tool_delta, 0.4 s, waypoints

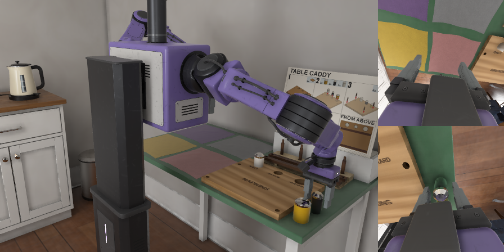R 415 520 913, 0 100 0, 66 0 -75, 56. L 68 355 1428, 0 100 0, 65 0 -76, 94. Base. Camera 567, 0 29 96, 100 -1 0

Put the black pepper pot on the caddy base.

R500500500500500500492 L500500500 B500500500
